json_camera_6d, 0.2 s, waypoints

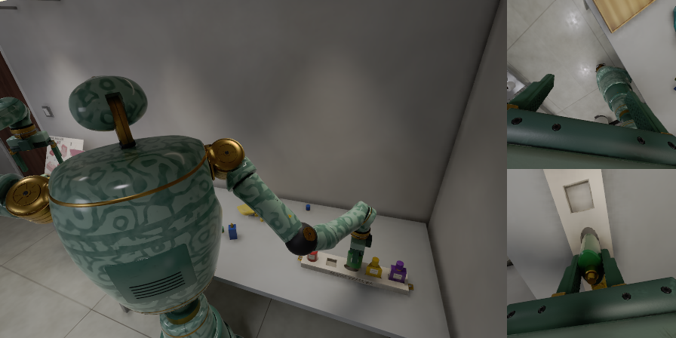R 391 336 995, 8 86 50, 38 -49 78, 30. L -798 -16 979, 9 87 49, 95 -22 23, 110. Base. Camera 899, -8 -87 -49
{"right": {"position": [0.391, 0.336, 0.995], "rotation": [-0.921, -0.129, 0.369, 0.382, -0.494, 0.781], "gripper": 0.030}, "left": {"position": [-0.798, -0.016, 0.979], "rotation": [-0.309, -0.440, 0.843, 0.947, -0.223, 0.231], "gripper": 0.110}, "base": [0.000, 0.000, 0.000]}

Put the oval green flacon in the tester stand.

{"right": {"position": [0.387, 0.350, 1.002], "rotation": [-0.921, -0.130, 0.368, 0.381, -0.494, 0.782], "gripper": 0.020}, "left": {"position": [-0.798, -0.017, 0.978], "rotation": [-0.308, -0.441, 0.843, 0.947, -0.222, 0.231], "gripper": 0.110}, "base": [0.000, 0.000, 0.000]}
